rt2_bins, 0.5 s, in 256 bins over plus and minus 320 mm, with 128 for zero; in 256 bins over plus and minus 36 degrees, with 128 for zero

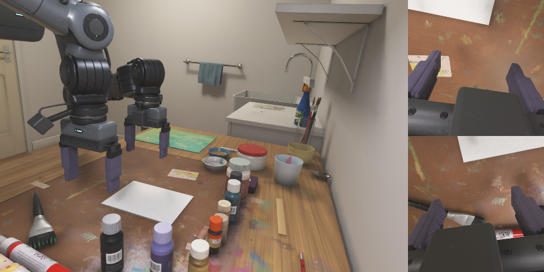R 486 -125 85, 1 0 -100, 100 0 1, 94. L 486 80 85, 1 0 -100, -100 0 -1, 94. Base. Camera 836 -490 332, -30 91 -29, 94 33 8

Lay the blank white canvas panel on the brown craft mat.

0 125 126 129 128 128 128 0 125 130 129 128 128 128 0 128 128 128
